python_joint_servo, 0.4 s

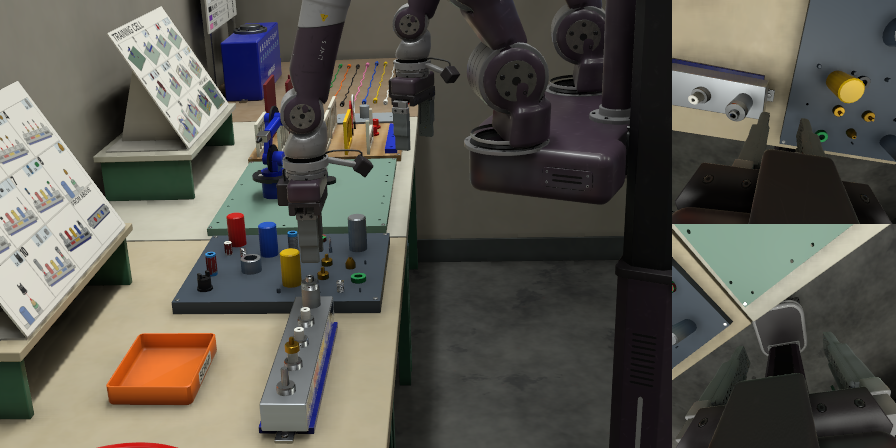R joints -20 13 25 116 0 26 21, 352 -80 155, 0 0 -100, 0 -100 0, 94. L joints 35 20 32 111 -2 16 -9, 314 371 94, -1 1 -100, 41 -91 -1, 36. Torso joints 800. Base. Camera -443 1526 648, 49 -80 -35, -86 -50 -6
right.servo_j([-0.356, 0.229, 0.444, 2.022, -0.004, 0.448, 0.360])
right.gripper.move(0.094)
left.servo_j([0.613, 0.357, 0.564, 1.940, -0.039, 0.281, -0.153])
left.gripper.move(0.036)
torso.move(0.800)
base.move(0.000, 0.000, 0.000)

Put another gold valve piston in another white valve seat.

right.servo_j([-0.356, 0.228, 0.444, 2.024, -0.002, 0.447, 0.358])
left.servo_j([0.344, 0.441, 0.614, 1.904, 0.000, 0.182, 0.078])
